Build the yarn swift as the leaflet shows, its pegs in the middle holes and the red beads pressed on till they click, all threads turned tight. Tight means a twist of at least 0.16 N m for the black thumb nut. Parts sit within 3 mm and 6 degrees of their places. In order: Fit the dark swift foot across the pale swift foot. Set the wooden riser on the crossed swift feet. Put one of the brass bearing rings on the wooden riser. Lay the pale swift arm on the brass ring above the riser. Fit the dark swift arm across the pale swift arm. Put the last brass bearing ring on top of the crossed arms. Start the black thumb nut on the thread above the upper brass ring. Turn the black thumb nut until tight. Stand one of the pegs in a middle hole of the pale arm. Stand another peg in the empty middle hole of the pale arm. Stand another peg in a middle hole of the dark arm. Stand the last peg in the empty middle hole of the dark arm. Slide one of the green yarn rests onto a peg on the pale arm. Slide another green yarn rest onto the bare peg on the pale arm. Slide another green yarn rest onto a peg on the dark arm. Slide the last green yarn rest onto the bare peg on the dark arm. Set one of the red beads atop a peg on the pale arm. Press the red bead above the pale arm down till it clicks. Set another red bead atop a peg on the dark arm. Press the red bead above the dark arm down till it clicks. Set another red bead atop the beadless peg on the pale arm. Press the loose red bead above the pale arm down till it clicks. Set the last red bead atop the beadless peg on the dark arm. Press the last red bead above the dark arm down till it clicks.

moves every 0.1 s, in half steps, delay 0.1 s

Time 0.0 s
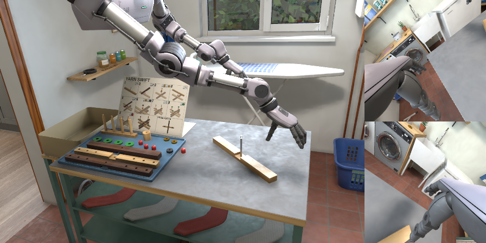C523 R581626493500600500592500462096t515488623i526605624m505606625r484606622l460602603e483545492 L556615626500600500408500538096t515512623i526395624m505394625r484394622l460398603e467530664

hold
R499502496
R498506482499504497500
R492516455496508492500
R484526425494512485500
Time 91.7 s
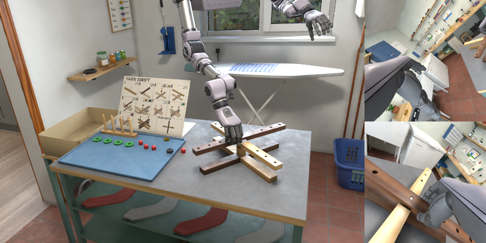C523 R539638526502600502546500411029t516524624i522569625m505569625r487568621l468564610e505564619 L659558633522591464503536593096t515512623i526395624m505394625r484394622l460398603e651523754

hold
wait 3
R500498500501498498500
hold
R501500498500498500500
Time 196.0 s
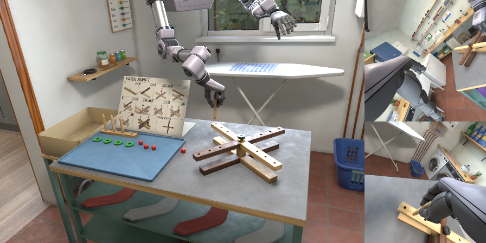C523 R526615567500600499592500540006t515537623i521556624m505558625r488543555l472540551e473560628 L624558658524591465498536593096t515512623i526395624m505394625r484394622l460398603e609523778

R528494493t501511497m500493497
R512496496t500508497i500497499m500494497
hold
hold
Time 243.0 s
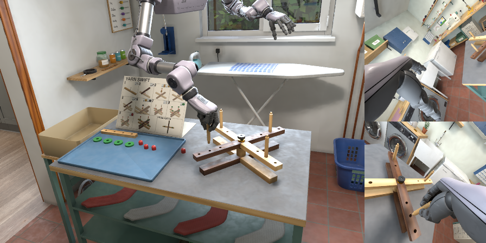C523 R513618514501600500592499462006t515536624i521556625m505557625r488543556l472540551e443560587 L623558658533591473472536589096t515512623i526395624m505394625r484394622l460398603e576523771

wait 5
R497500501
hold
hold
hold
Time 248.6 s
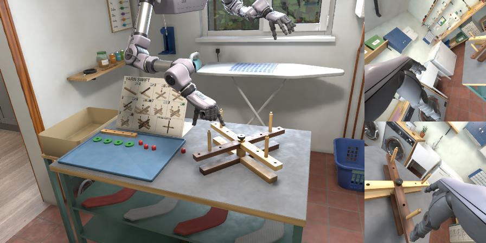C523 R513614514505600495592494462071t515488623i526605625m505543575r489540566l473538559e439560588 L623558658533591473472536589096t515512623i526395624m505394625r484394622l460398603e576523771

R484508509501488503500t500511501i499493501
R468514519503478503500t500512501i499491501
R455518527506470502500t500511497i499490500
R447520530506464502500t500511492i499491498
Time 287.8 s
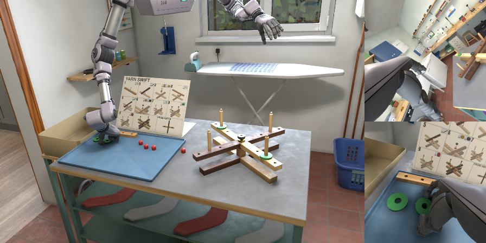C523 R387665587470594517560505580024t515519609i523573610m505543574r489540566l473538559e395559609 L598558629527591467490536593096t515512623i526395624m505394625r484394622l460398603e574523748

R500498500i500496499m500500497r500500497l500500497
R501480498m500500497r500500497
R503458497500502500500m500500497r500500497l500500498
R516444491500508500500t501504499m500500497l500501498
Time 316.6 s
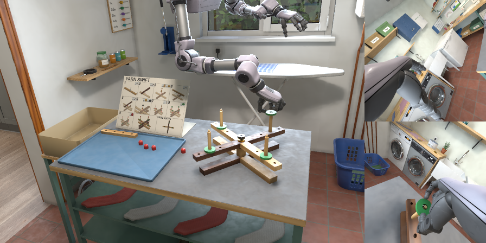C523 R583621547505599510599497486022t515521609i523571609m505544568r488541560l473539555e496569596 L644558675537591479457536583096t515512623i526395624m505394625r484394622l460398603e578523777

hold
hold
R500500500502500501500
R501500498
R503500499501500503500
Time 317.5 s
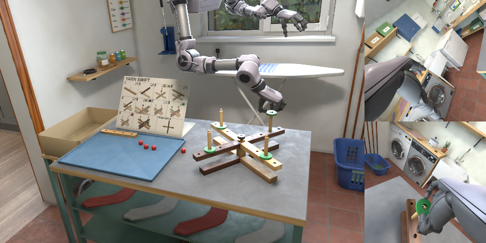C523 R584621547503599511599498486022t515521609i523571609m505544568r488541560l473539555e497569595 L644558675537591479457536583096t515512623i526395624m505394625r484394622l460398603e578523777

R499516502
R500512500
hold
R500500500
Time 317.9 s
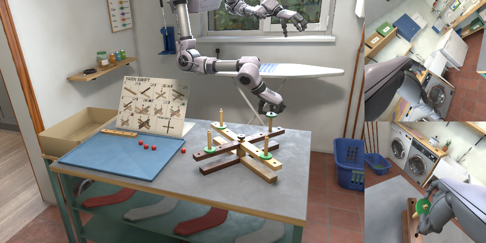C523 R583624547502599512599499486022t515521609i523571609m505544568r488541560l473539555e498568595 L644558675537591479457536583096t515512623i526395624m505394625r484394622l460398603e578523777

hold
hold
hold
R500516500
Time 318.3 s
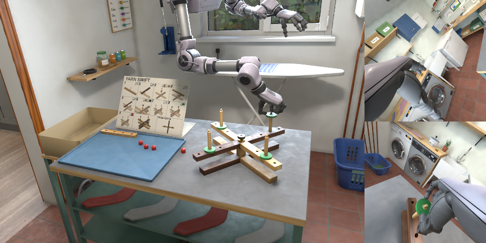C523 R583624547502599512599499486022t515521609i523571609m505544568r488541560l473539555e498568595 L644558675537591479457536583096t515512623i526395624m505394625r484394622l460398603e578523777

R500532500
R500538500
R501538498
R500538500
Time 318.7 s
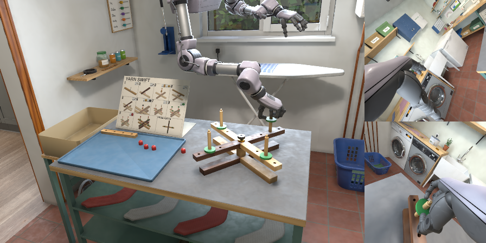C523 R583630547502599512599499487022t515521609i523571609m505544568r488541560l473539555e499568595 L644558675537591479457536583096t515512623i526395624m505394625r484394622l460398603e578523777

R500540500
R500538500
R500536500
R500534500
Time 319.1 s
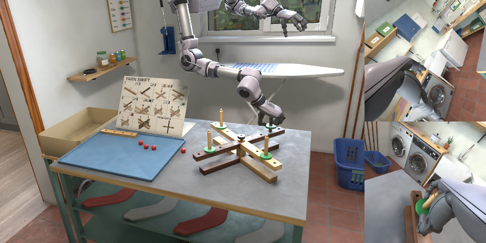C523 R584638547502599512599499487022t515521609i523571609m505544568r488541560l473539555e501568594 L644558675537591479457536583096t515512623i526395624m505394625r484394622l460398603e578523777

R500528500
R500514500
hold
hold
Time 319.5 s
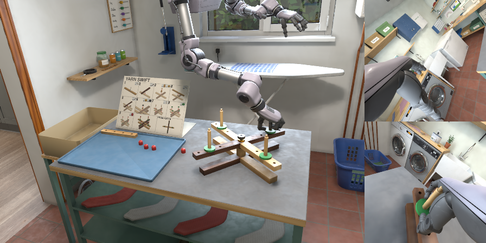C523 R584642547502599512599499486022t515520609i523571609m505544568r488541560l473539555e503568594 L644558675537591479457536583096t515512623i526395624m505394625r484394622l460398603e578523777

Rt500501500i500499500
Rt500500499i500499500
Rt500499500i500501500
hold
Rt500498500i500502500
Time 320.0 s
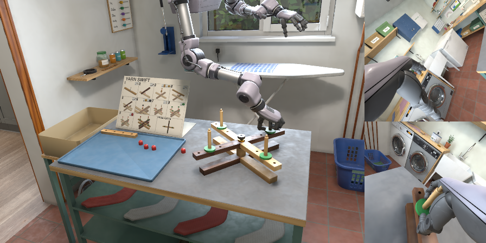C523 R583642547502599512599499486022t515520608i523571610m505544568r488541560l473539555e503568594 L644558675537591479457536583096t515512623i526395624m505394625r484394622l460398603e578523777

Rt500496500i500504500m500500502r500500501l500500501
Rt500495501i500505501m500500503r500499503l500499502
Rm500500504r500499504l500499503
Rm500500504l500499503
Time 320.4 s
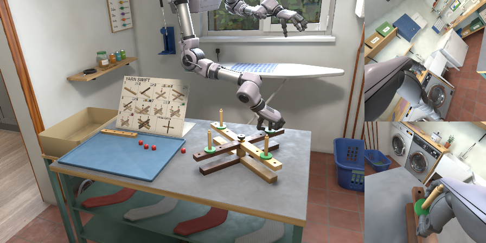C523 R583642547502599512599499486027t515517608i523575610m505544569r488541561l473539555e503568594 L644558675537591479457536583096t515512623i526395624m505394625r484394622l460398603e578523777

Ri500501500m500500503r500500502
R500490500m500500502r500500502l500500502
R500468500
R500446500t501500500
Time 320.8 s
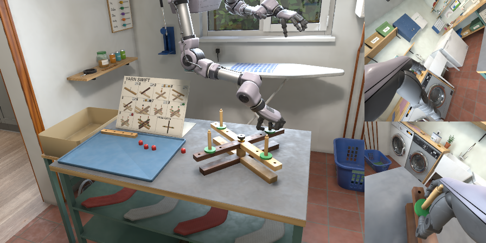C523 R583642547502599512599499486031t515514609i524578610m505544573r489540565l473538558e502568594 L644558675537591479457536583096t515512623i526395624m505394625r484394622l460398603e578523777

R501430498
R500422500
R500420500
R500426500
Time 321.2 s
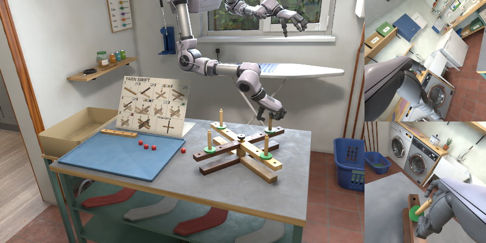C523 R583629547503599512599499486031t516514609i524578610m505544574r489540566l473538560e499568595 L644558675537591479457536583096t515512623i526395624m505394625r484394622l460398603e578523777

R498440499
R500458500
R500482500
hold
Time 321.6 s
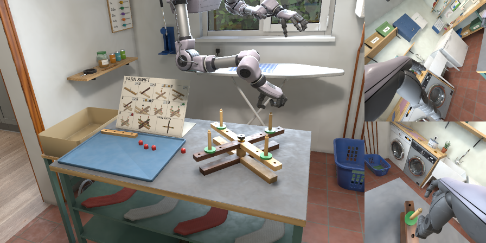C523 R583616547503599512599499486031t516514609i524578610m505544574r489540566l473538560e497568595 L644558675537591479457536583096t515512623i526395624m505394625r484394622l460398603e578523777

hold
hold
Rt500499503i500503505m500500504
Rt499492511i501512513m500504523
Rt499482514i502521513m500527543
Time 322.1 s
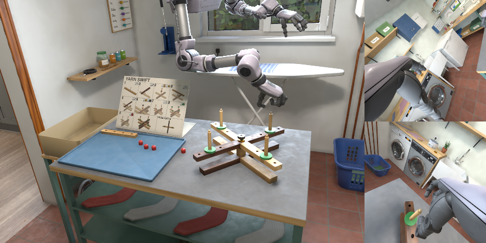C523 R583615547502599512599499486033t516513612i524581614m505543577r489540566l473538560e497568595 L644558675537591479457536583096t515512623i526395624m505394625r484394622l460398603e578523777

Rt500478509i502519507m500552543
Rt500483502i501513501m500554524
hold
Rm500516500
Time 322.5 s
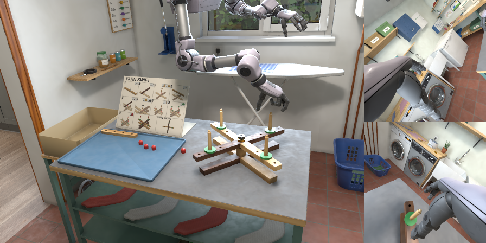C523 R583615547502599512599499486096t515490623i526605625m505597626r489540566l473538560e497568595 L644558675537591479457536583096t515512623i526395624m505394625r484394622l460398603e578523777

Rm500506500
hold
hold
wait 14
R487484502500492500500t500509502i500497501m500497500
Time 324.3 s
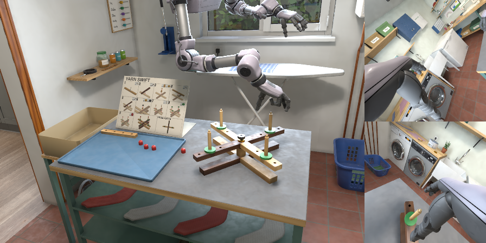C523 R583615547502599512599499486096t515488623i526606624m505606626r489540566l473538560e497568595 L644558675537591479457536583096t515512623i526395624m505394625r484394622l460398603e578523777

R468472502498484499500t500512502i499493501m500493500
R434478501497478501500t500514501i499491501m500490500
R406494503497474501500t500511500i499491500m500490500
R388500506498472499500t500509500i499491500m500490500
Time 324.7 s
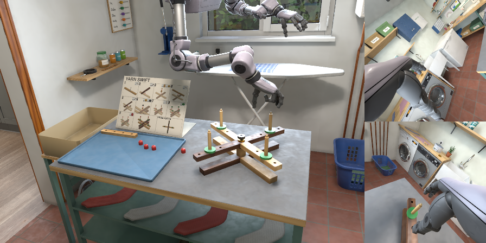C523 R574611547501599511600499498080t515502625i525596626m505597625r489540566l473538560e489568591 L644558675537591479457536583096t515512623i526395624m505394625r484394622l460398603e578523777

R386500505498472499500t500509500i499490500m500490500
R388500506498472499500t500510500i499490500m500489500
R388502506498472499500t500511500i499490500m500489500
R385502507498472499500t500510500i499490500m500489500
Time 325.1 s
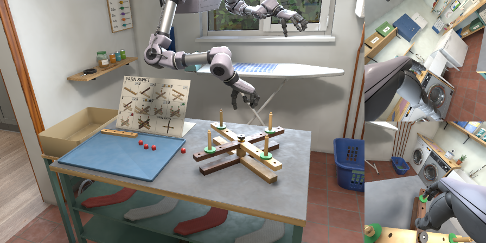C523 R550611548499600508598499519055t515514625i524584626m505584626r489540566l473538560e462559582 L644558675537591479457536583096t515512623i526395624m505394625r484394622l460398603e578523777

R388502506498472499500t500507500i499490500m500489500
R388510506498470499500t500502500i499495500m500495500
R392520505498470499500t500499500
R395538504498470499500t501508498i500494499m500495499r500500499l500500499
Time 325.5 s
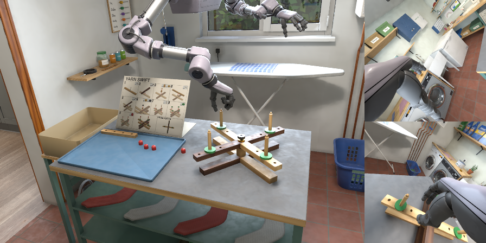C523 R527613550499600506592499539037t515522625i523573626m505573626r489540566l473538560e440537568 L644558675537591479457536583096t515512623i526395624m505394625r484394622l460398603e578523777

R403554505498470499500t500501500i500497500m500498500r500499500l500499500
R413568506498470499500t500505499i500496499m500497499r500499500
R416580505496470499500t500498500i500501500m500501500
R422582505497470497500i500501500r500501500
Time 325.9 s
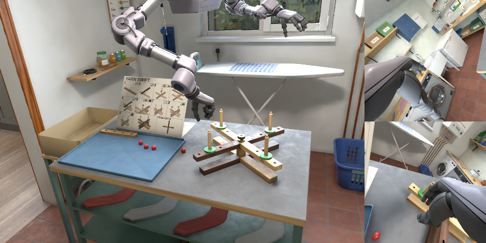C523 R509623550498600504583499555030t515525624i522570625m505570625r489540566l473537559e434527563 L644558675537591479457536583096t515512623i526395624m505394625r484394622l460398603e578523777

R422584505498470499500l500501500
R427582502498472499500
R429580503496474499500
R442564503496478499500
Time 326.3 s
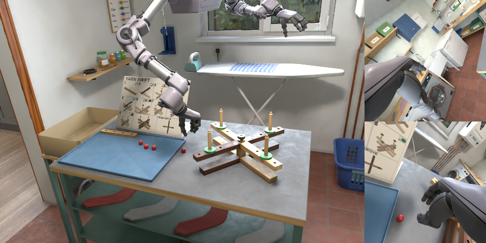C523 R492642551500600502569499573032t515524624i523570625m505571625r489540566l473538560e437537572 L644558675537591479457536583096t515512623i526395624m505394625r484394622l460398603e578523777

R457546502498482499500
R478524501
hold
hold
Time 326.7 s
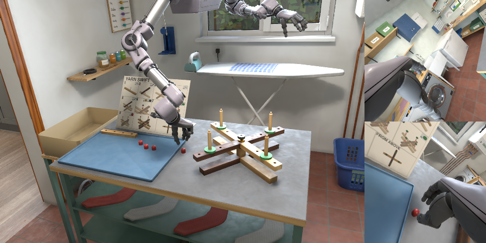C523 R484650552501600501561499579032t515524624i523570625m505571625r489540566l473538560e441543575 L644558675537591479457536583096t515512623i526395624m505394625r484394622l460398603e578523777

R501500498
hold
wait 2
R500518500
R503536499497500501500
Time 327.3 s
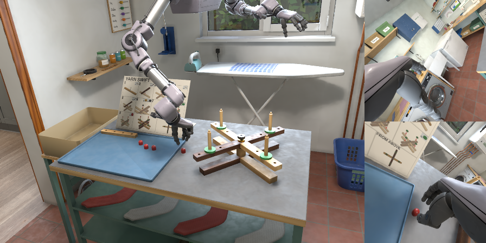C523 R484650551500600501561499579032t515524624i523570625m505571625r489540566l473538560e441544575 L644558675537591479457536583096t515512623i526395624m505394625r484394622l460398603e578523777

R504548501
R502546501
R498540499
R500528500
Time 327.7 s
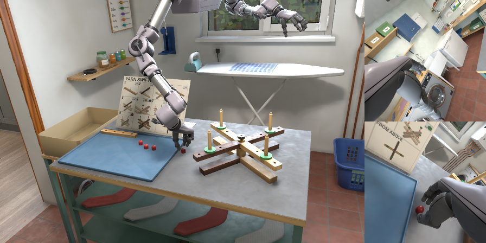C523 R484659551500600500561500579032t515524624i523570625m505571625r489540566l473538560e448550578 L644558675537591479457536583096t515512623i526395624m505394625r484394622l460398603e578523777

R500516500
hold
hold
hold
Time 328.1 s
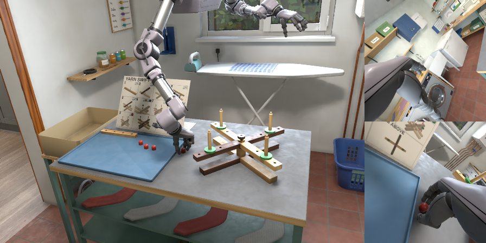C523 R484663551500600500561500579032t515524624i523570625m505571625r489540566l473538560e452553578 L644558675537591479457536583096t515512623i526395624m505394625r484394622l460398603e578523777

Rt500502500i500497500m500497500
Rt500506500i499493500m500493500
Rt500509500i499491500m500491500
Rt500505500i500495500m500495500
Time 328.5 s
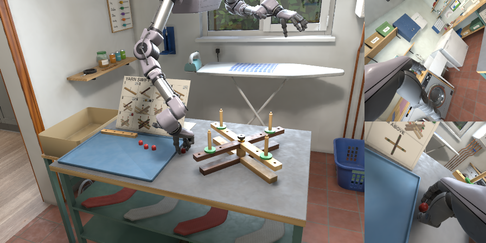C523 R484663551500600499561501579023t515527624i522566625m505566625r489540566l473538560e452553578 L644558675537591479457536583096t515512623i526395624m505394625r484394622l460398603e578523777

Ri500496500m500496500
Ri500498499m500499499
Rt501507498i500496498m500497498r500500498l500500498
Rt501513496i500495498m500495498r500500497
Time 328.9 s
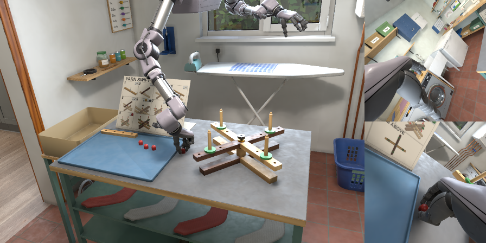C523 R484663551500600499561501579017t515530624i522561625m505562625r489540566l473538559e452553578 L644558675537591479457536583096t515512623i526395624m505394625r484394622l460398603e578523777

R500488500t501513496r500500497l500500497
R500464500i500494499m500494498r500500497
R513446494500504500500r500500497l500500498
R539438486500508500500r500500497l500500498
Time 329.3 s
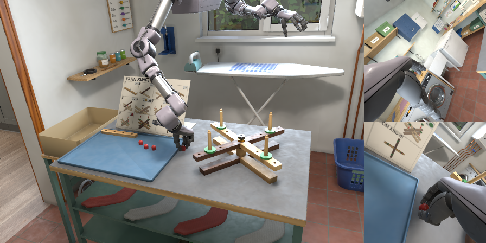C523 R485658551500600499561501579015t515532623i522561625m505562625r489541562l473538556e449551578 L644558675537591479457536583096t515512623i526395624m505394625r484394622l460398603e578523777

R570440480500514500500r500501497l500500498
R590444472500520500500
R602450468501524498500r500501497l500501498
R605452466501524498500
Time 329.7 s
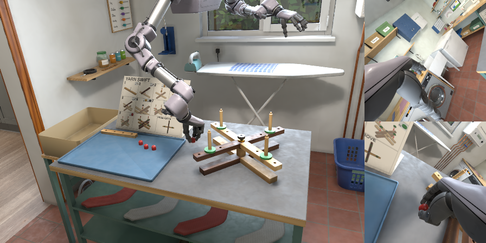C523 R499646547499600499570501572014t515532623i522561625m505562625r488541558l473538554e444546575 L644558675537591479457536583096t515512623i526395624m505394625r484394622l460398603e578523777

R605452466501524498500
R601454465500524500500r500501499l500501498
R599452458500526500500
R597452453500526500500
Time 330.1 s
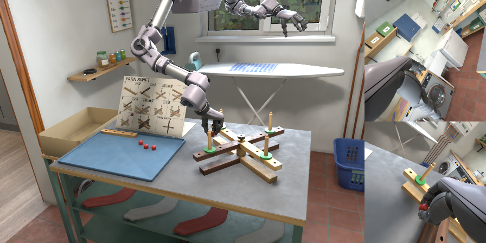C523 R521636539499600500581501559014t515532623i522561625m505562625r488542556l472539552e451549572 L644558675537591479457536583096t515512623i526395624m505394625r484394622l460398603e578523777

R592450443498524499500
R586450434498524499500
R578450427500524500500
R574452422500524500500
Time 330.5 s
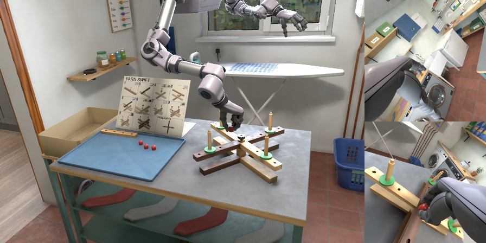C523 R539626527499600500590501543014t515532623i522561625m505562625r488543556l472540551e462552568 L644558675537591479457536583096t515512623i526395624m505394625r484394622l460398603e578523777

R569452418498524499500
R567452417498524499500
R564454418500524500500
R566454419500524500500
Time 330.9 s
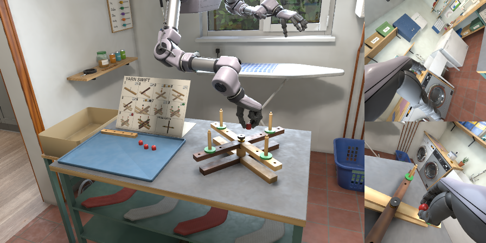C523 R553616510499600500596501527014t515532623i522561625m505562625r488543556l472540551e477553561 L644558675537591479457536583096t515512623i526395624m505394625r484394622l460398603e578523777

R560458425498520499500
R546466442498516499500
R527480465498510499500
hold
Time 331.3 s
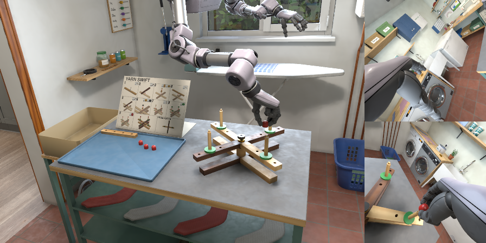C523 R565608497500600500599500514014t515532623i522561625m505562625r488543556l472540551e492550555 L644558675537591479457536583096t515512623i526395624m505394625r484394622l460398603e578523777

hold
hold
R500500500
hold
hold
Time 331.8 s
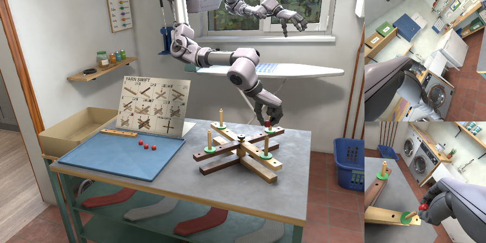C523 R565607496500600499599500513014t515532623i522561625m505562625r488543556l472540551e494549554 L644558675537591479457536583096t515512623i526395624m505394625r484394622l460398603e578523777

hold
R500516500497500501500
R503530499497500503500
R502536501
R503530499497500501500
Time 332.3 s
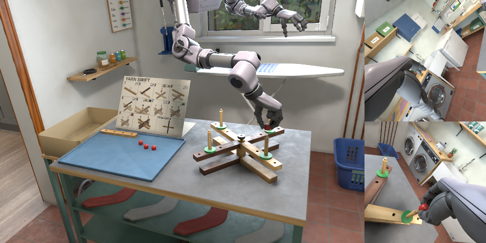C523 R565612495499600498599502513014t515532623i522561625m505562625r488543556l472540551e496550555 L644558675537591479457536583096t515512623i526395624m505394625r484394622l460398603e578523777

R500526500
R499522502
R500520500
R501516498
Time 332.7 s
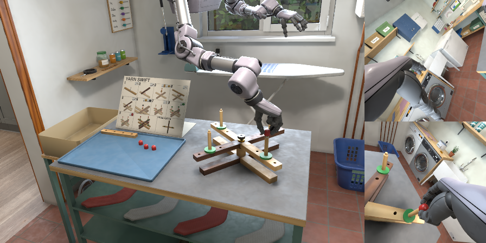C523 R565617495498600497599502513014t515532623i522561625m505562625r488543556l472540551e499550556 L644558675537591479457536583096t515512623i526395624m505394625r484394622l460398603e578523777

R500510500
hold
hold
hold
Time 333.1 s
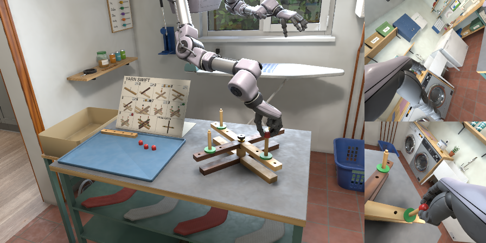C523 R565618495498600497599502513014t515532623i522561625m505562625r488543556l472540551e500550556 L644558675537591479457536583096t515512623i526395624m505394625r484394622l460398603e578523777

Rt500508498i500495498m500495498
Rt500503499i500498499m500498499
Rt500499500i500501500m500501500
hold
Ri500501500m500501500
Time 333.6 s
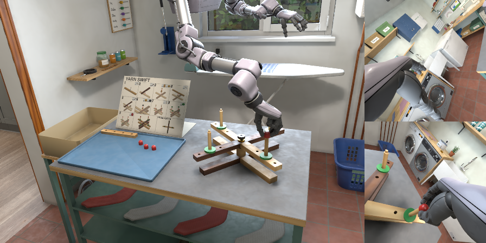C523 R565618495498600497599502513016t515530624i522561625m505563625r488543556l472540551e500550556 L644558675537591479457536583096t515512623i526395624m505394625r484394622l460398603e578523777

Rt500499500i500501500m500501500
Rt500497500i500503500m500503500
Rt500497500i500503500m500503500
Ri500505500m500503500r500499503l500499502
